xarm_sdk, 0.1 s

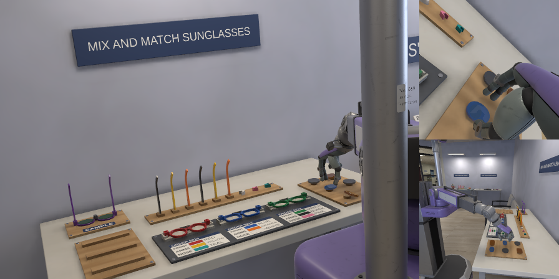R 687 -305 40, 1 -1 -100, 100 3 1, 42, tips 15 19 122, 24 75 123, 7 76 123, -9 32 78, -18 32 70. Base. Camera -443 560 534, 91 -36 -22, -39 -92 -10
arm.set_servo_cartesian([687.4, -304.6, 39.6, 179.7, 0.5, 91.7])
arm.set_gripper_position(381)
arm.move_thumb(14.8, 19.1, 121.7)
arm.move_index(23.9, 75.5, 123.3)
arm.move_middle(6.6, 76.1, 122.9)
arm.move_ring(-9.2, 31.7, 78.2)
arm.move_little(-18.3, 31.8, 70.3)
base.move(0.0, 0.0, 0.0)

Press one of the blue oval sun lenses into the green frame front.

arm.set_servo_cartesian([687.7, -304.7, 39.6, 179.7, 0.5, 91.7])
arm.move_thumb(14.6, 19.0, 121.7)
arm.move_middle(6.2, 75.6, 122.5)
arm.move_ring(-9.4, 31.6, 77.8)
arm.move_little(-18.2, 32.2, 70.6)
